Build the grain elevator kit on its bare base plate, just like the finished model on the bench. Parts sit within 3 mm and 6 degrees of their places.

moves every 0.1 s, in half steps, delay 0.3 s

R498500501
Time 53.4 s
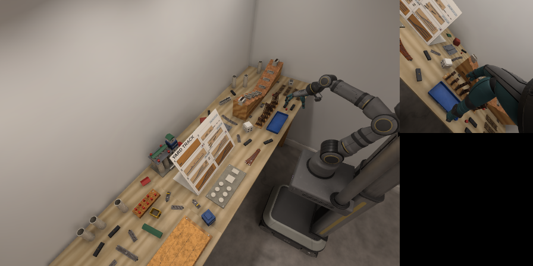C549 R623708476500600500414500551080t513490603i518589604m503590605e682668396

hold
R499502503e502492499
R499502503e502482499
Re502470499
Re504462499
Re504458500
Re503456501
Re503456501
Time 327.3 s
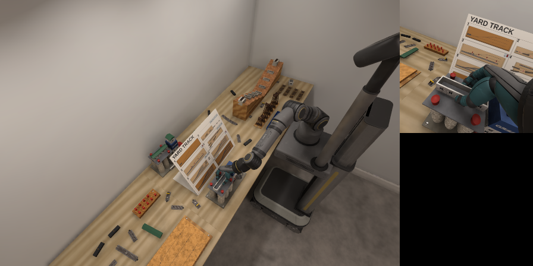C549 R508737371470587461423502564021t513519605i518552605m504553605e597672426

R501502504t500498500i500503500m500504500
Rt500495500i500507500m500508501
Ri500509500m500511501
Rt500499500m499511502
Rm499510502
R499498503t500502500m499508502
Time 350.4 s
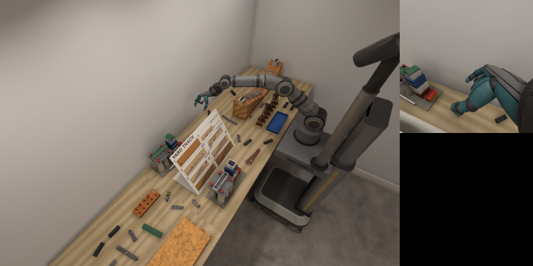C549 R480710482461576448424505564038t513504604i513574605m505536562e596675475

R536624538499506503500
R529624525503508501500
R512618510503512501500
R473588478504518505500
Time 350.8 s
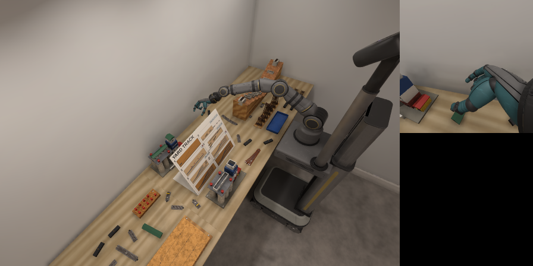C549 R480731491452568444427505568038t513504604i513574605m505537562e597681484

R439554452505522507500
R436536449505520507500
R459534464
R484528485501506504500
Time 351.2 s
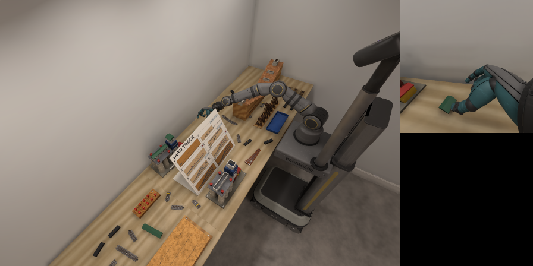C549 R480750492447568449433503574038t513504604i513574605m505537562e592688483

hold
hold
R500498500
hold
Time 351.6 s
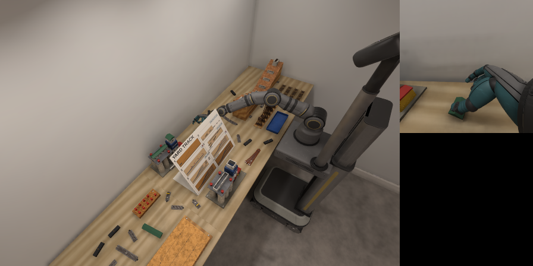C549 R472756486442567454438500579038t513504604i513574605m505537562e587692476

R500500500
R500510496
R501522491
R501540487
R501554485
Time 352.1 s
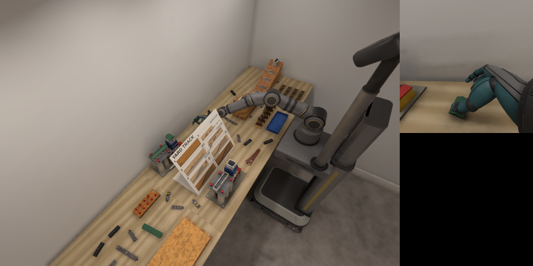C549 R472756486441567454438500579038t513504604i513574605m505537562e587693476

R500554489
R500544496t500503500i500497500
R502526499t500505500i500494500
Rt500505500
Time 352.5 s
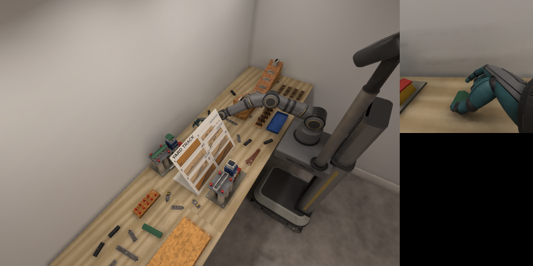C549 R472763484441567454438500579038t513504604i513574605m505537562e585698476

Rt500504500i500495500
Rt500504500i500495500
Rt500504500i500495500
Rt500504500i500495500
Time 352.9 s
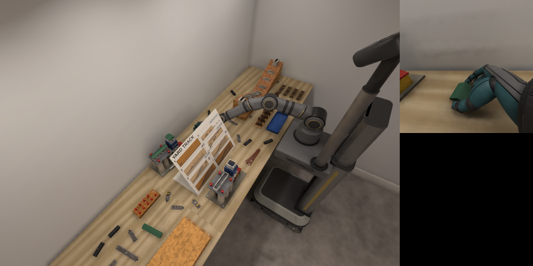C549 R472768483441567454438500579031t513509604i513569605m505537562e585700476

Rt500501500i500498500
Rt500505500i500495500m500500499
Rt501510499i501491499m500500497
R501494502t501511499i501490499
R501478502t500513498i501488498m500500497
R501452502m500500497
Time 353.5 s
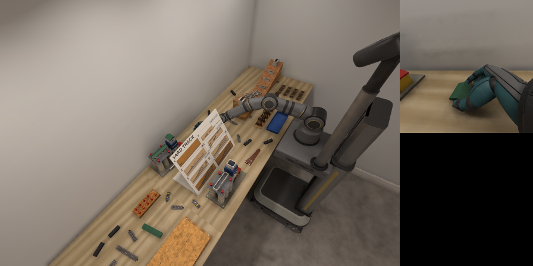C549 R472768483441567454438500579026t513511605i512564605m505537562e585700476

R498418507498504501500
R493388515496506501500m500500497
R490372519495510504500
R489364521495510504500
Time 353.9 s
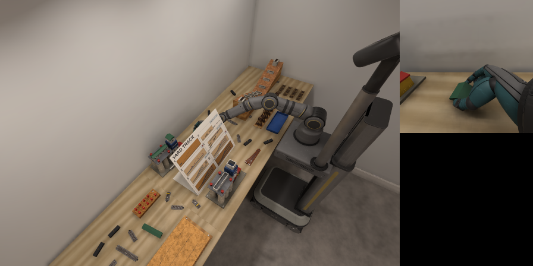C549 R472763483441567454438500579025t512513604i512564605m505537558e586695475

R493364520500508504500t501512499m500500498
R496362518503506503500
R500362513508504504500
R502360510511502502500m500501499
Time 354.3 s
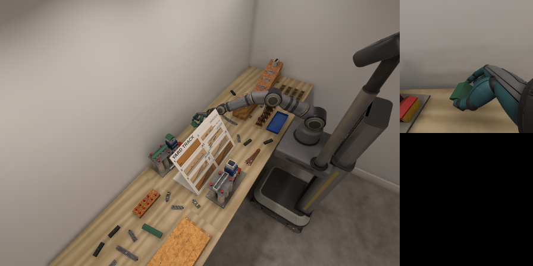C549 R470742486438564456443501582025t512513604i512564605m505537555e588684470

R504360509511500502500
R507364506511500502500
R522376485510504505500
R540396457507508506500
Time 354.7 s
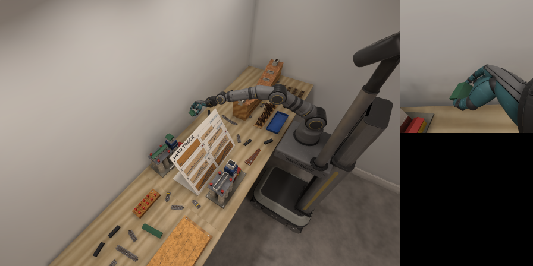C549 R470718488436565460444496583025t512512605i512564605m505537554e590676464

R559430424502514506500
R573462404496516506500
R579484393494518507500
R583492392492518507500
